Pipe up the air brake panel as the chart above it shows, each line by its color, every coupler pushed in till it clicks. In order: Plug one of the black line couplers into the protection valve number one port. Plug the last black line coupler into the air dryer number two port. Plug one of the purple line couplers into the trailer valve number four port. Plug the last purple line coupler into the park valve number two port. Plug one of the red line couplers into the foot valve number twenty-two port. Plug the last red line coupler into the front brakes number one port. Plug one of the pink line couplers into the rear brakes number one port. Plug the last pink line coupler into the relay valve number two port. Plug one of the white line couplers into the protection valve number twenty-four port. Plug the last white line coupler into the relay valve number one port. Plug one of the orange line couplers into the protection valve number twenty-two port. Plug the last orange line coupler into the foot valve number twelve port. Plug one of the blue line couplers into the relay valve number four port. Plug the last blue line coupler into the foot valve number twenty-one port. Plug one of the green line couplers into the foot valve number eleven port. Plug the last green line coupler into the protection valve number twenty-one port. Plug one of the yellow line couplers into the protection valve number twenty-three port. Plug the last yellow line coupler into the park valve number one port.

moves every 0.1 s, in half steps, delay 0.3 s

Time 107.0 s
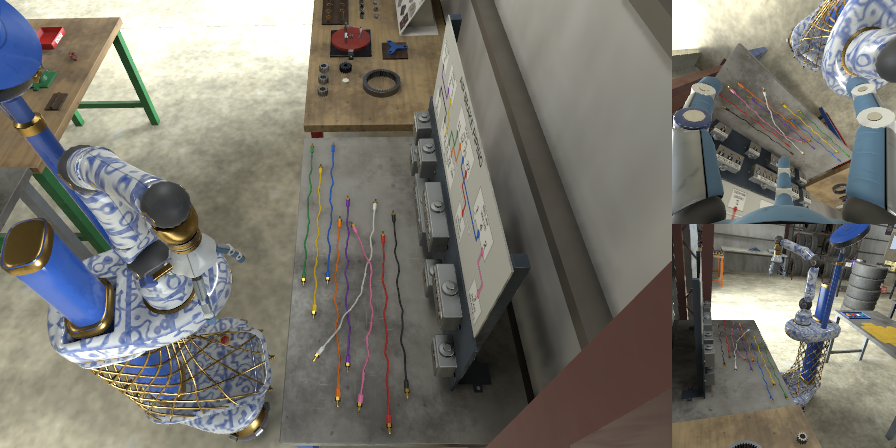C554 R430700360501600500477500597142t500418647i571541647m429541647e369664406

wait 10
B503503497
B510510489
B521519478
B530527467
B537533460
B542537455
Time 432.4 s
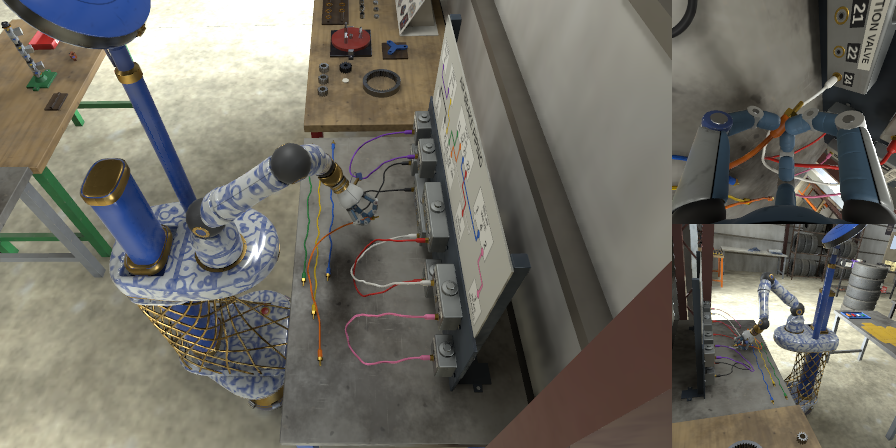C554 R529802472562573470537440430009t500487633i509505627m491510633e472699437

R561522500501498497500
R550520500
R539516500
R522510499
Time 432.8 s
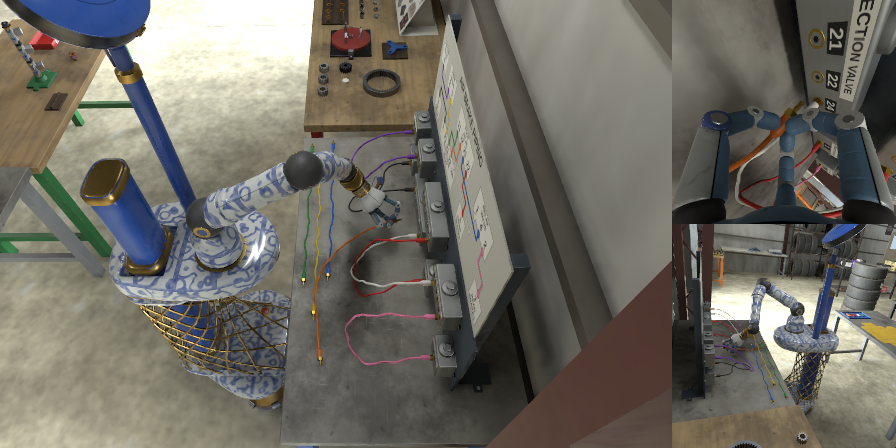C554 R544806472564570469535437431009t500487633i509505627m491510633e478707438

Ri501500502m504492495
Rt500505497
R500500500500498500500i502501502m503493495
hold
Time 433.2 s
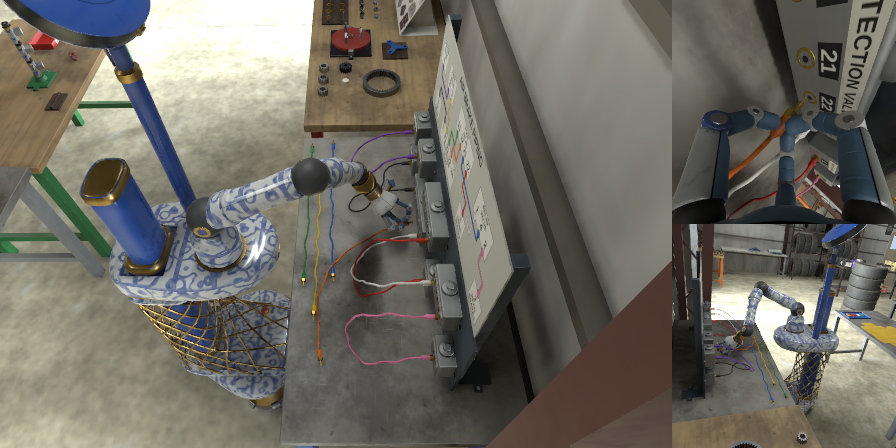C554 R551809472564570469535437431009t500487633i509505627m491510633e479711438

hold
hold
R505496502499502498500
R511494504500504496500
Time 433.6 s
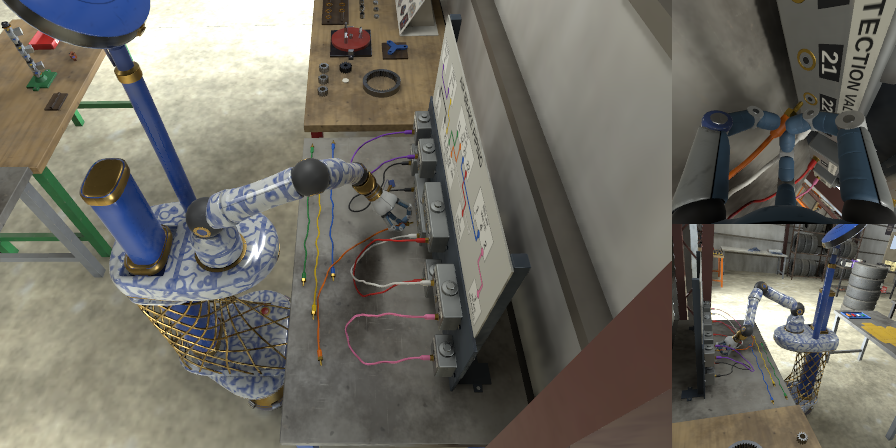C554 R551809472565570470536437431010t500487633i510506628m491510633e479711438

R511494506499504494500i500499500m504493496
R510494502500504496500
R508498499
R507502495
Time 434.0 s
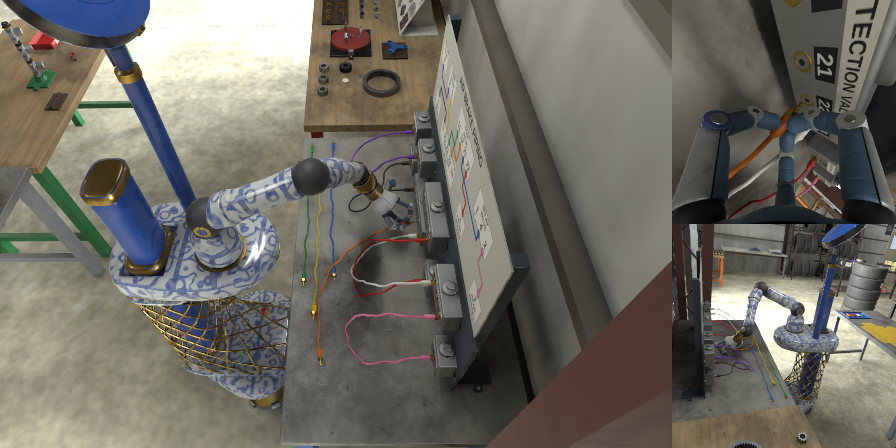C554 R552808472566569469533436430010t500487633i510506629m491510633e480711440

R506504493
R508504492
R507500497
R507498501
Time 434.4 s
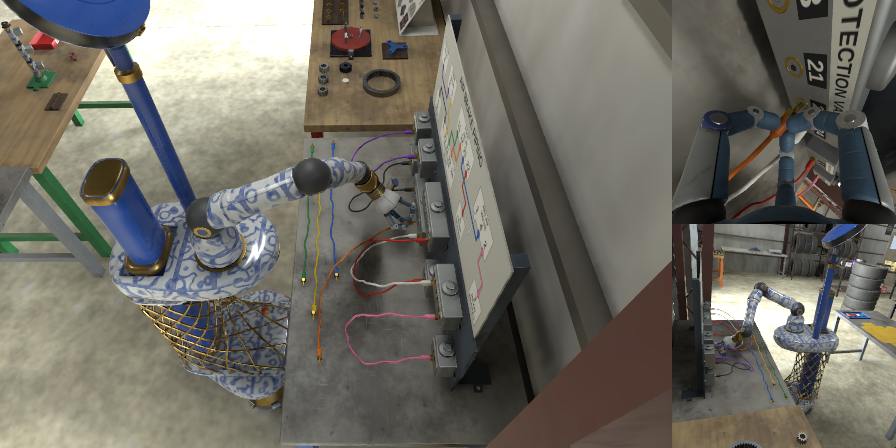C554 R554808472566568468532436430010t500487633i511506628m491510633e480712440

R508498503499498498500i498500500m505493495
R508498503500496496500t500506496m507493494
R507496501500494491500i498499499
R505496502500494489500
